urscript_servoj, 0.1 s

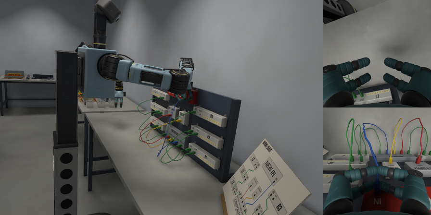R joints 80 33 -72 94 81 -102 -33, 500 -119 330, 4 0 -100, -2 100 0, 0, tips 19 -4 107, 19 6 108, -19 11 107, -19 -11 108. L joints 37 108 -71 131 79 -56 -77, 280 408 174, 2 0 -100, 29 96 0, 24, tips 19 20 109, 19 -20 109, -19 -20 109, -19 20 109. Torso joints 806. Base. Camera -184 -1214 589, 44 87 -22, 90 -43 9
servoj([1.4040, 0.5683, -1.2495, 1.6372, 1.4062, -1.7804, -0.5703]) # right
rq_move(255) # right
set_thumb([0.019, -0.004, 0.107]) # right
set_index([0.019, 0.006, 0.108]) # right
set_middle([-0.019, 0.011, 0.107]) # right
set_ring([-0.019, -0.011, 0.108]) # right
servoj([0.6505, 1.8800, -1.2341, 2.2866, 1.3737, -0.9743, -1.3474]) # left
rq_move(200) # left
set_thumb([0.019, 0.020, 0.109]) # left
set_index([0.019, -0.020, 0.109]) # left
set_middle([-0.019, -0.020, 0.109]) # left
set_ring([-0.019, 0.020, 0.109]) # left
set_torso([0.806])
set_base([0.000, 0.000, 0.0000])

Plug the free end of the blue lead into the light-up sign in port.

servoj([1.4044, 0.5652, -1.2501, 1.6275, 1.4068, -1.7812, -0.5758]) # right
set_thumb([0.019, -0.014, 0.107]) # right
set_index([0.019, 0.013, 0.106]) # right
set_middle([-0.019, 0.014, 0.106]) # right
set_ring([-0.019, -0.013, 0.106]) # right
servoj([0.6506, 1.8784, -1.2333, 2.2854, 1.3741, -0.9759, -1.3473]) # left
rq_move(201) # left
set_thumb([0.019, 0.021, 0.110]) # left
set_middle([-0.019, -0.021, 0.110]) # left
set_ring([-0.019, 0.021, 0.109]) # left
set_base([0.000, 0.000, -0.0003])
